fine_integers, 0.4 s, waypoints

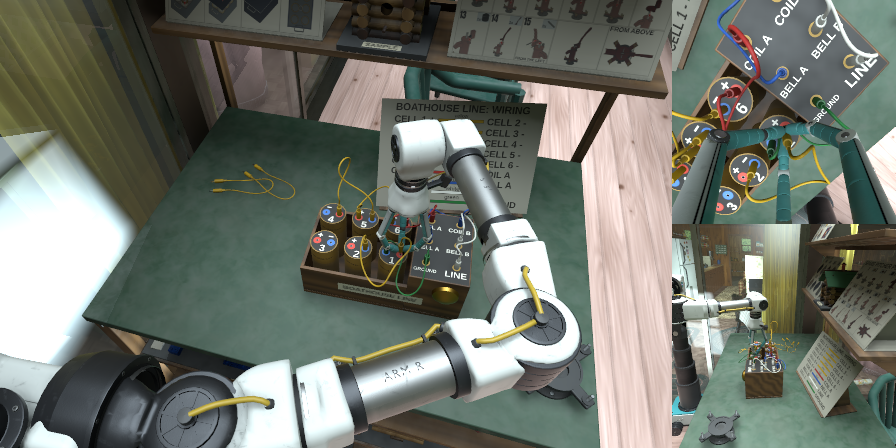R 517 -397 188, 0 0 -100, -100 -10 0, 5, tips 0 -5 198, 8 4 200, -11 6 200. Base. Camera -65 -389 992, 60 14 -78, 19 -98 -3
51735,-39725,18790,-23270,21094,-9,454,0,-484,19826,810,406,19960,-1065,574,19954,0,0,0

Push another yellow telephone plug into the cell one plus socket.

51698,-39764,20643,-23288,21115,11,1133,0,916,19326,-1290,-694,19060,1035,-626,19054,-7,10,0
